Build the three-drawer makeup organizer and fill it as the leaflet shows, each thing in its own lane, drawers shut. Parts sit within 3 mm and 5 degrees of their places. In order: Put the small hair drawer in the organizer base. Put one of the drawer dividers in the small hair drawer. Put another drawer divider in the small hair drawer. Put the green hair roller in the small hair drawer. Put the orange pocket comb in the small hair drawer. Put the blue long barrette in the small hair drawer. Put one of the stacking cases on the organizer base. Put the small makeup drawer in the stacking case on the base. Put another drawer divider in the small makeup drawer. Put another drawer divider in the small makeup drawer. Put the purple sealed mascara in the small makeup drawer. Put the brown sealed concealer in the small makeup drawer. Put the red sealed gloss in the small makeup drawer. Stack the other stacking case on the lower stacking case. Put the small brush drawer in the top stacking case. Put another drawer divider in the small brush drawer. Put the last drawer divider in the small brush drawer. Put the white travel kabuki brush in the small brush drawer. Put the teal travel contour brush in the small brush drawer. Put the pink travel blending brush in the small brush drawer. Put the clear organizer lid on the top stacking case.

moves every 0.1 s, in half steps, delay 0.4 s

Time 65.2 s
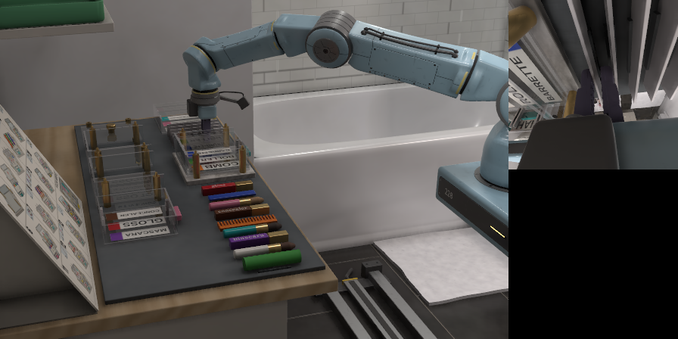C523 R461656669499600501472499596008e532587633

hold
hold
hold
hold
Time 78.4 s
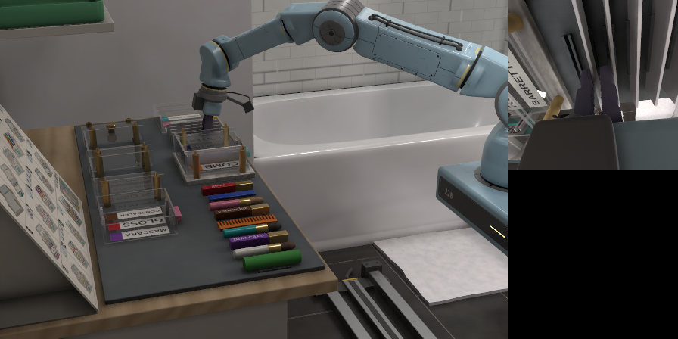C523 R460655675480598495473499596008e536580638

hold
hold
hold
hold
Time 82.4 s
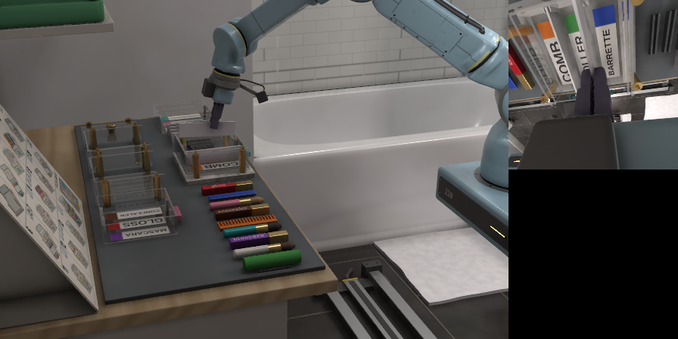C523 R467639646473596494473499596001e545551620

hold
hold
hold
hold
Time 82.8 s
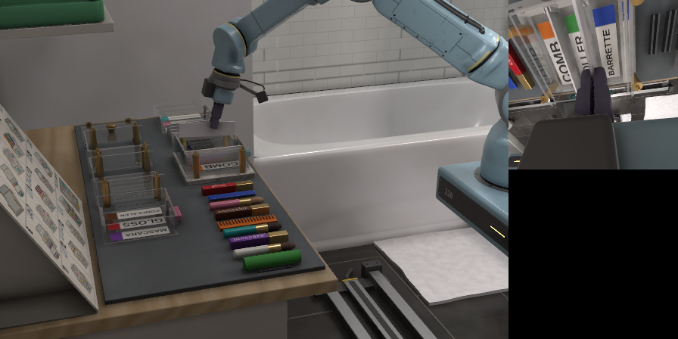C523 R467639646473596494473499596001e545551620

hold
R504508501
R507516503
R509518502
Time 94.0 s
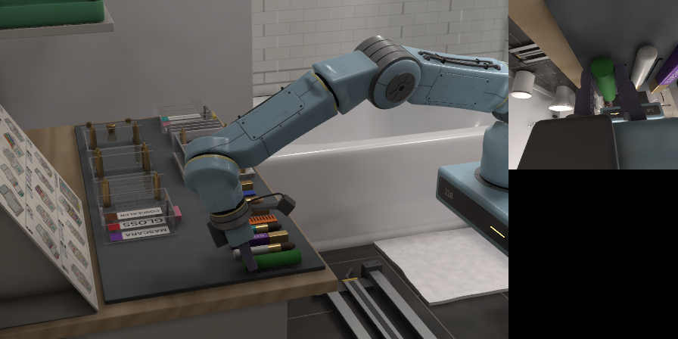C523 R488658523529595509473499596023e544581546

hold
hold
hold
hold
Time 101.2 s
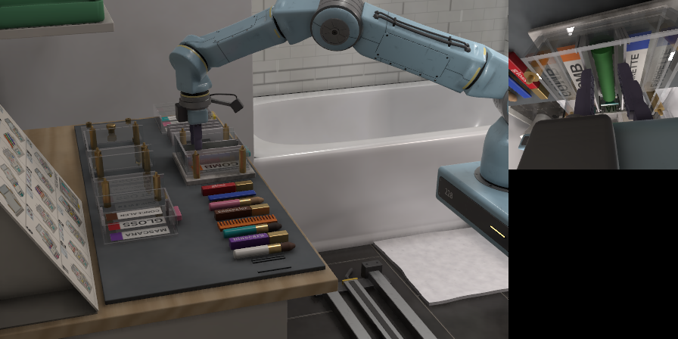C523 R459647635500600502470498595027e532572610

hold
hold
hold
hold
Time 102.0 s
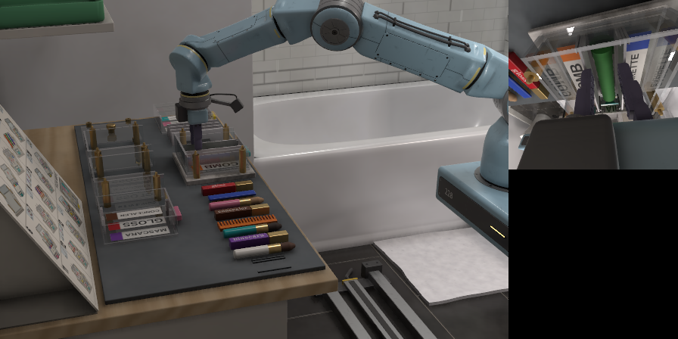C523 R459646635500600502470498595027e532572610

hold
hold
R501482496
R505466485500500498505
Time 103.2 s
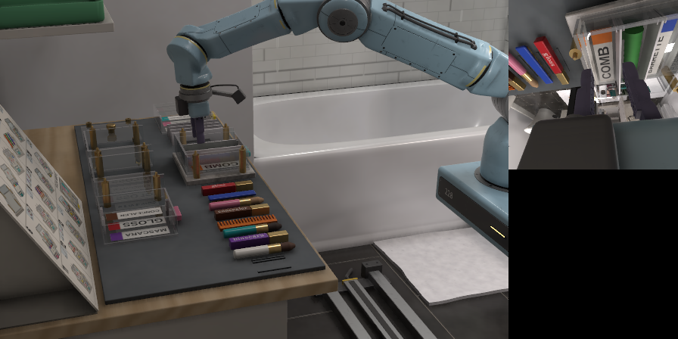C523 R462638622505600503470498596032e535566601

R522510401501502487500
R522514401501502487500e504518440
R523518403504500489500
R523524405504500489500
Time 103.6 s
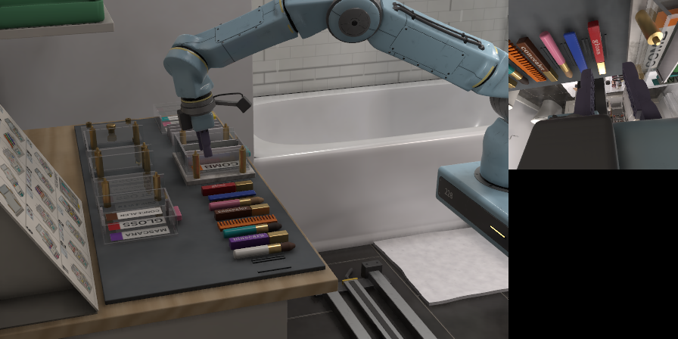C523 R467638600514599506471498596032e537563587

R522530410502500489500
R518536421502502491500
R511536447501502494500
R506530472499500496500
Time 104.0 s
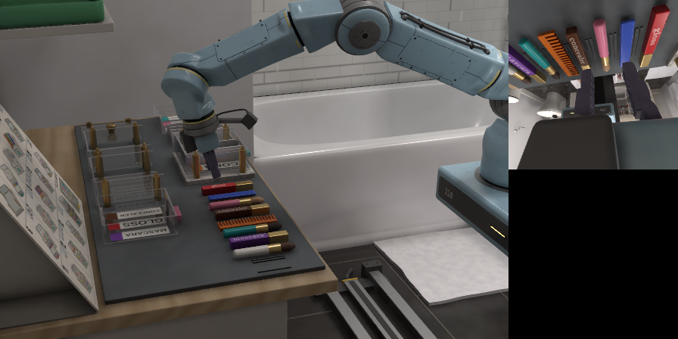C523 R472641578522597508472498596032e538567574

R502518491
R501506496
hold
hold
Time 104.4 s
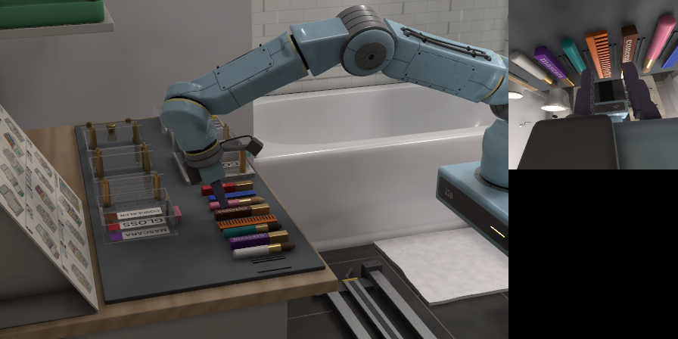C523 R476648562528595510473498596032e537573566

hold
hold
hold
hold
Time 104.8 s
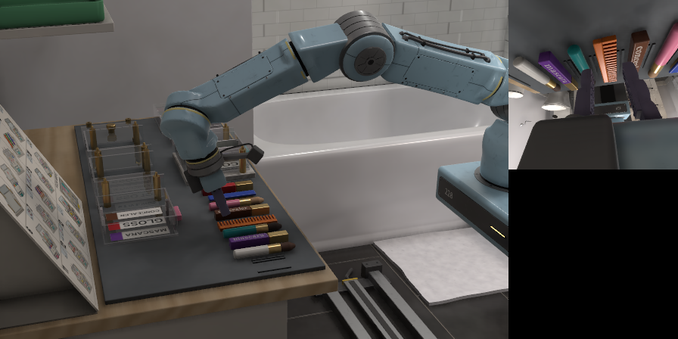C523 R476650560529595509473499596032e537575565

hold
hold
hold
hold
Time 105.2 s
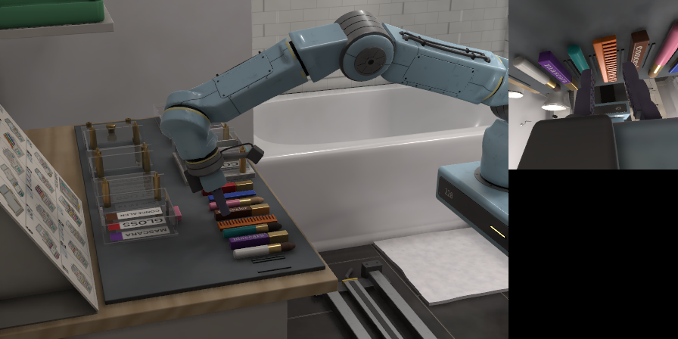C523 R476650560529595509473499596032e537575565

R500522502
R498542502
R499544504
R499534504
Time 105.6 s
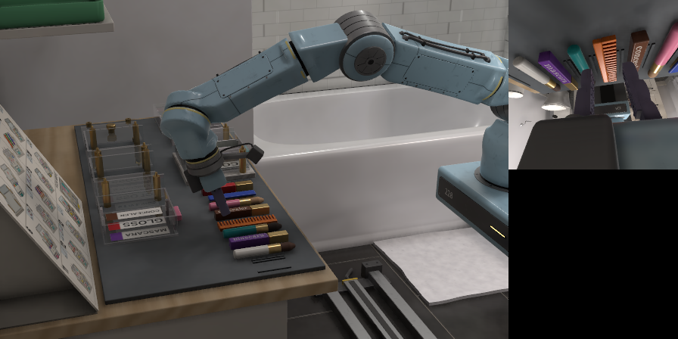C523 R476650560529595509473499596032e537575565

R500518502
hold
hold
R500500500500500500491
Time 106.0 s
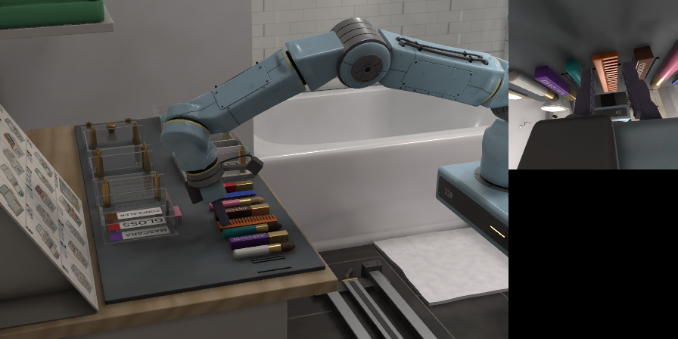C523 R476657561529595509472499596032e536578565

hold
hold
hold
hold
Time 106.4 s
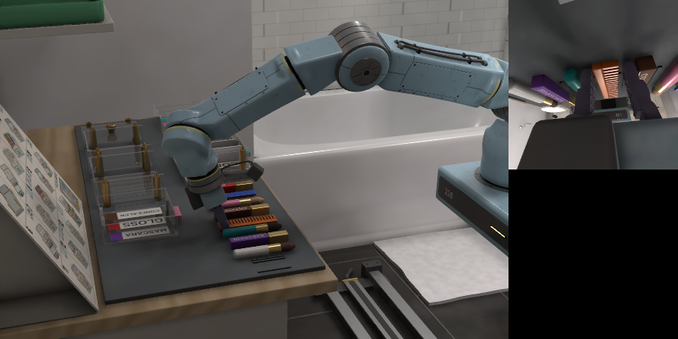C523 R476659561529595509473499596032e535579565

R500500500500500500495
hold
hold
hold
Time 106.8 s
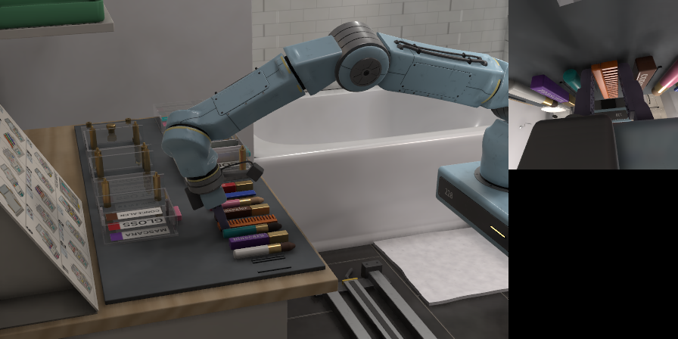C523 R476659561529595509473499596027e535579565

hold
hold
hold
hold
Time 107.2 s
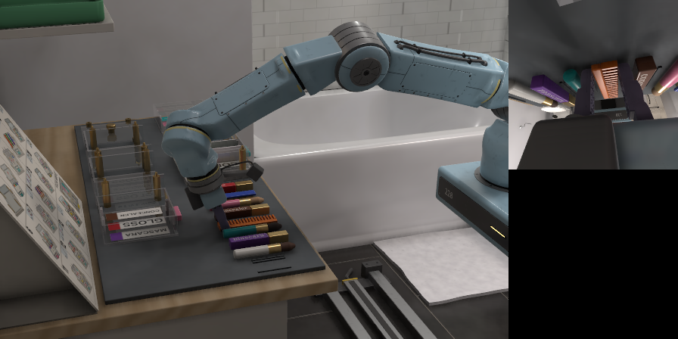C523 R476659561529595509473499596027e535579565

hold
R500480500
R498458502
R496442519499500504500
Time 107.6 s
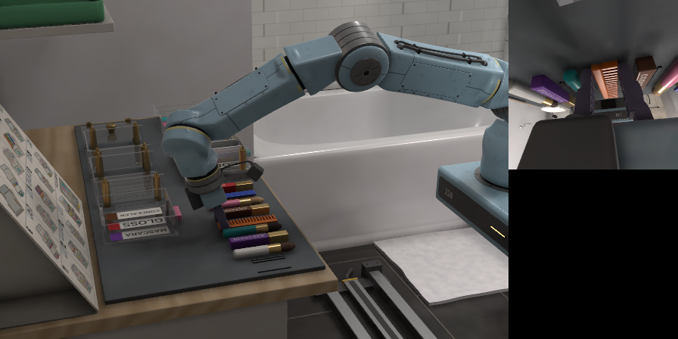C523 R476659561529595509473499596027e535579565

R490440541498500509500
R485442566497500513500
R480448582497500515500
R478452590495498517500
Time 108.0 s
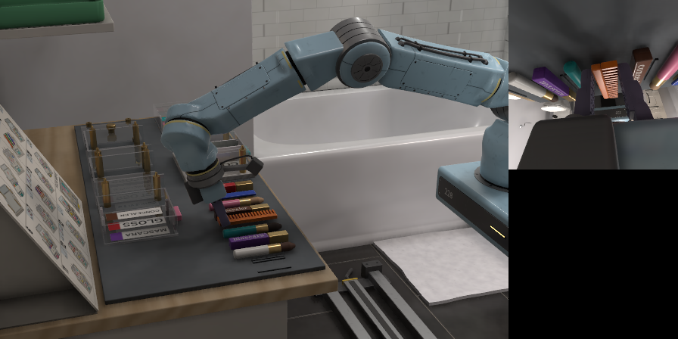C523 R476655561529595509473499596027e536577566

R478456592496498519500e512454547
R476460593496500519500e512462547
R477462595496500519500e509466553
R477464597494500520500e508470560
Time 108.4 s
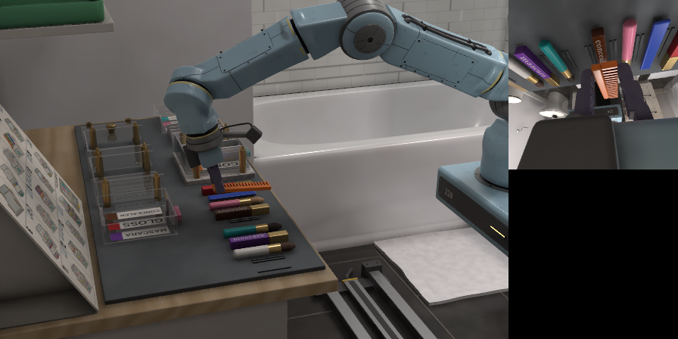C523 R473643574520598507473499596027e539565573

R477466597494498520500e508476560
R475472597494498520500
R477480597494500520500
R482494581495500517500
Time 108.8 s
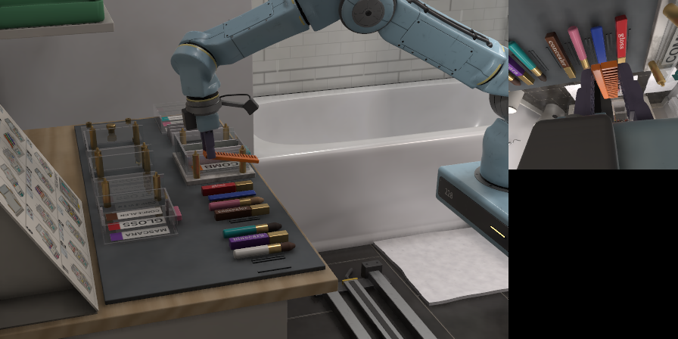C523 R468634595506600504472498596027e541557584

R486510560497500513500
R492524530
R496532511500500502500
R500522498
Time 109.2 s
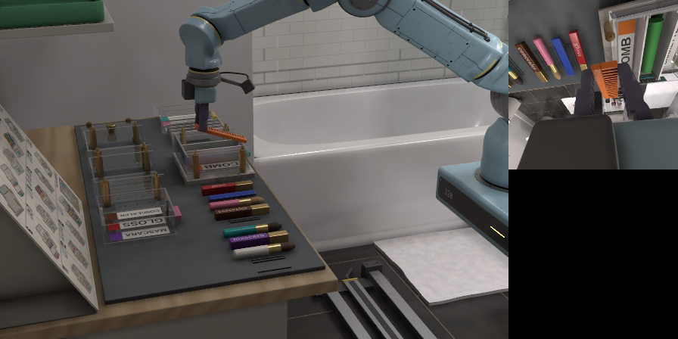C523 R463627616492600499471499596027e542553598

hold
hold
hold
hold
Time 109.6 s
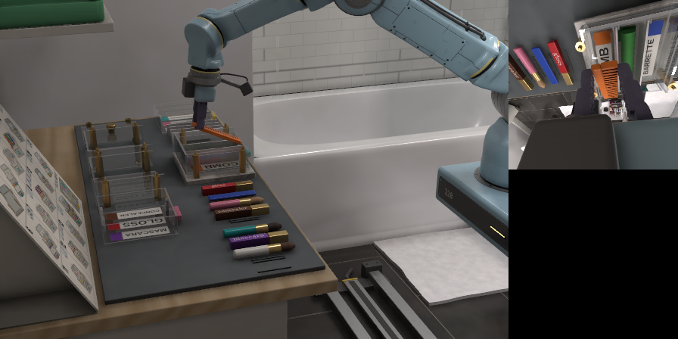C523 R461632624486599497471499596027e541554603

hold
hold
hold
hold
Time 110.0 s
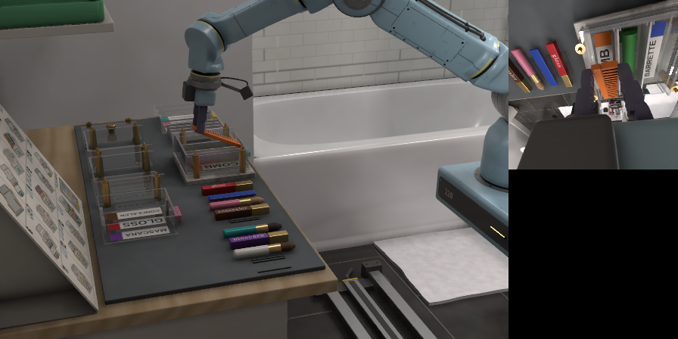C523 R461633624486599497471498596027e541555603

hold
hold
hold
hold
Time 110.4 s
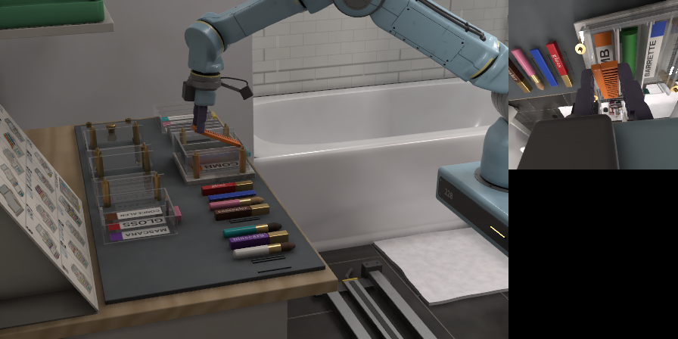C523 R461633624486599497471498596027e541555603

hold
hold
hold
hold
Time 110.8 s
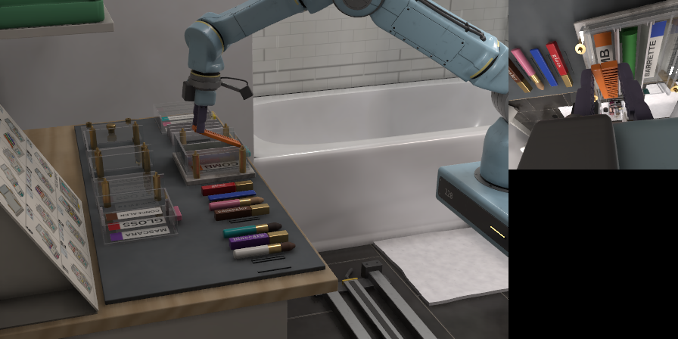C523 R461633624486599497471498596027e541555603

hold
hold
hold
hold
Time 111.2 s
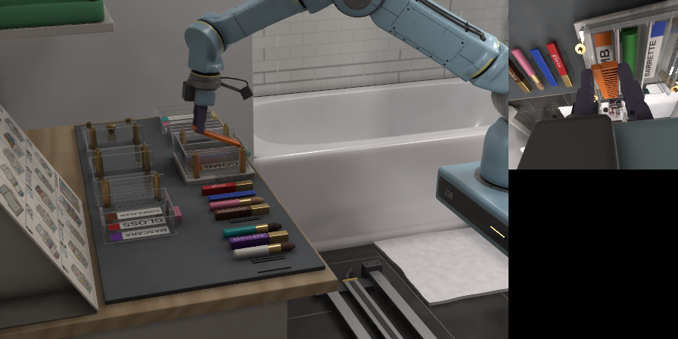C523 R461633624486599497471498596027e541555603

R500518500
R500534500
R500544500
R502542500
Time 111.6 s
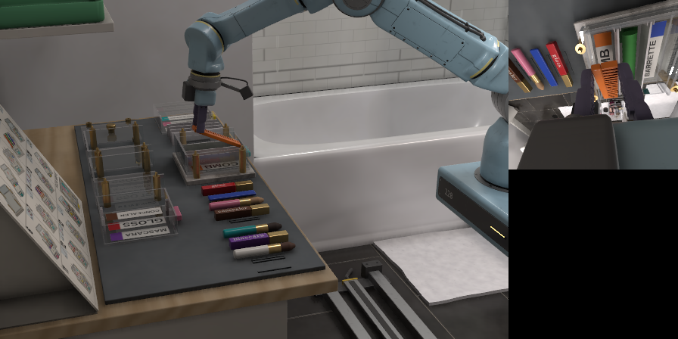C523 R461633624486599497471498596027e541555603

R502532500
R500516500
R500506500
R500502500498502500510
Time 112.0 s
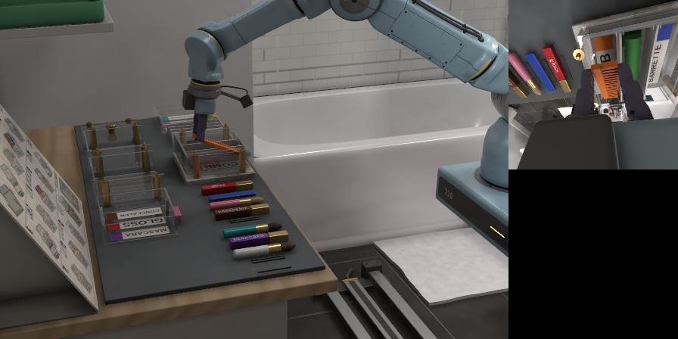C523 R461639624486599497471498596027e539557603

R500502500498500500504
hold
hold
hold
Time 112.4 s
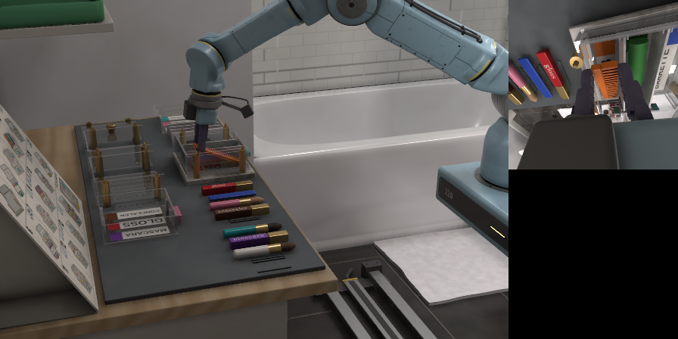C523 R461643624486599497471498596027e538559604

hold
hold
hold
hold
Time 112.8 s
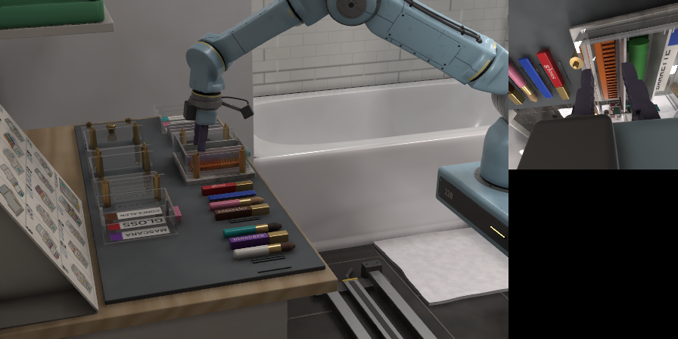C523 R461643624486599497471499596031e538559604

hold
hold
hold
hold
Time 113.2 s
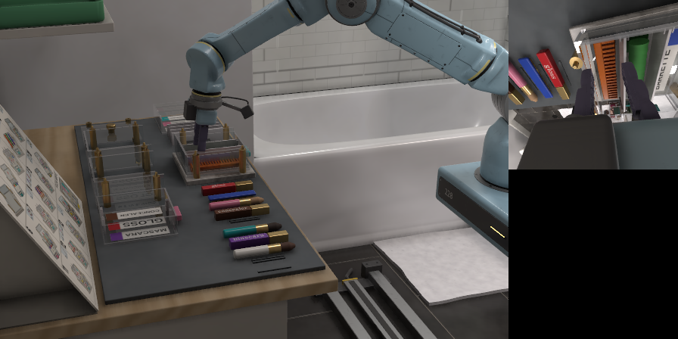C523 R461643624486599497471499596031e538559604

hold
hold
hold
hold
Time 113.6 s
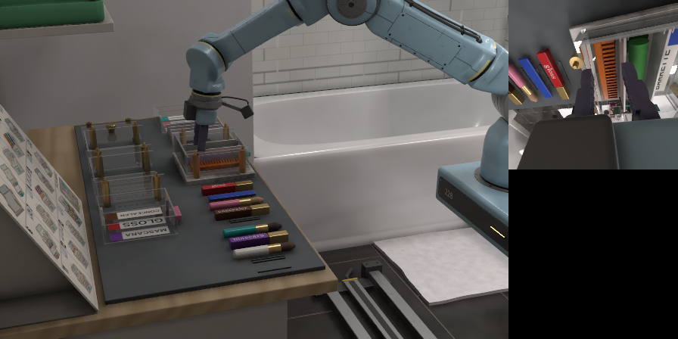C523 R461643624486599497471499596031e538559604

hold
hold
hold
hold
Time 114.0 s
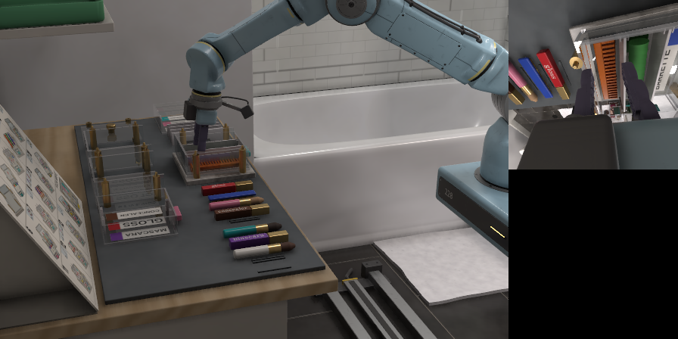C523 R461643624486599497471499596031e538559604

hold
hold
hold
hold
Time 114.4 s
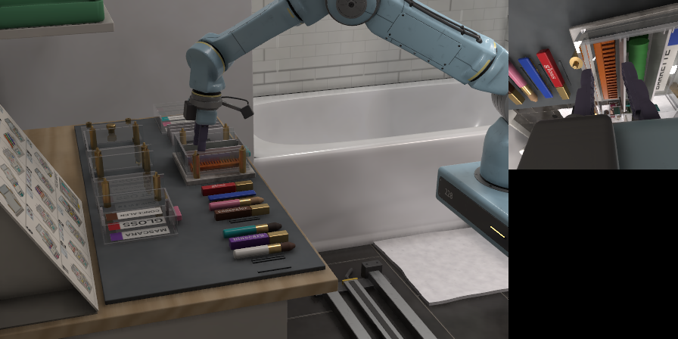C523 R461643624486599497471499596031e538559604

hold
R500482500
R501468496502502500500
R505468476505502493500
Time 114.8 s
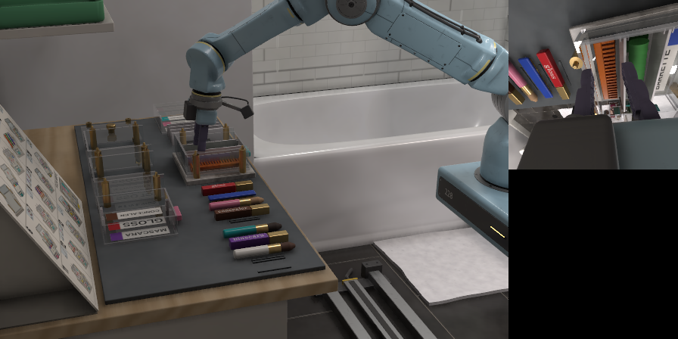C523 R461643624486599497471499596031e538559604

R511482453507500482495
R516496431507500474500
R521506422508502470500
R521514416510502467500
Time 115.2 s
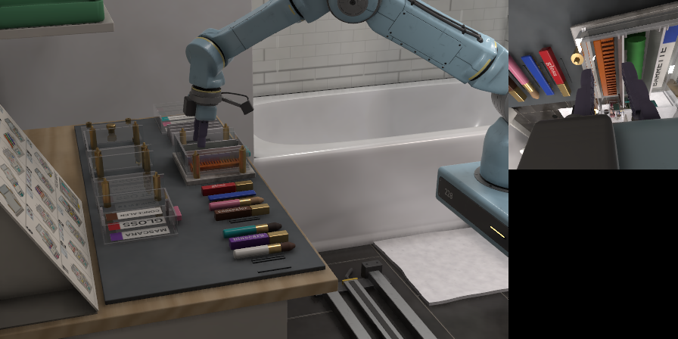C523 R461640624486599497471499596031e539557604

R523524414509502465500
R521536422508502470500
R517544435507500474500
R511542457505500483500
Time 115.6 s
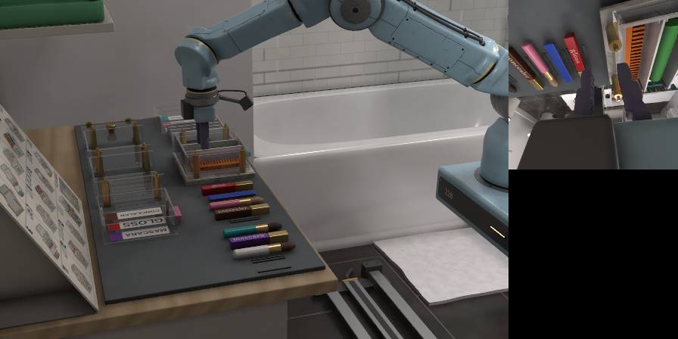C523 R464638611502600503472498596026e538560594

R506534480502500491500
R503520495
hold
hold
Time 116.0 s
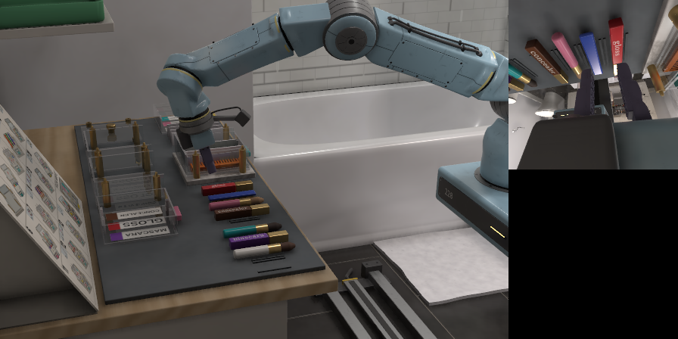C523 R469645594525596509473498596026e533572583

hold
hold
hold
hold
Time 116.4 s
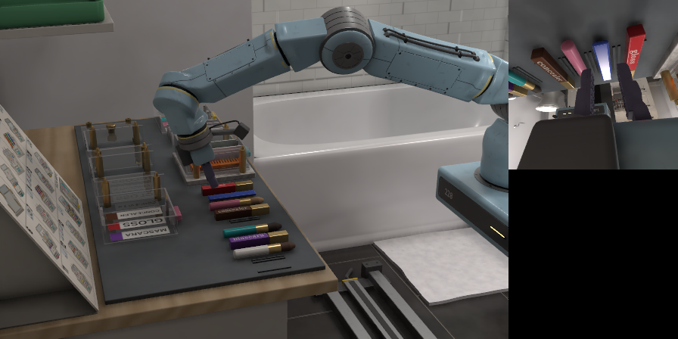C523 R470650591528595510473498596026e532576582

hold
hold
hold
hold
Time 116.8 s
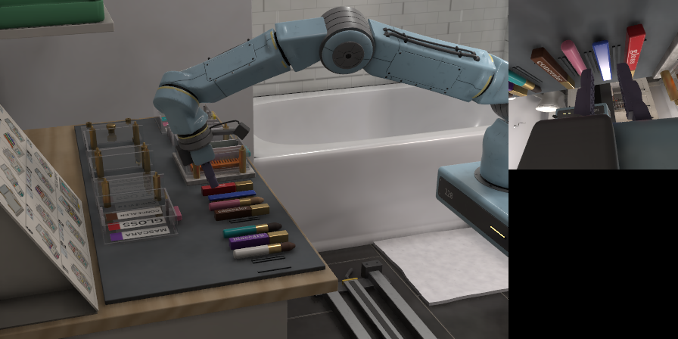C523 R470650591528595510473498596026e532576582

hold
R500512500
R500526498498500498500
R500536498
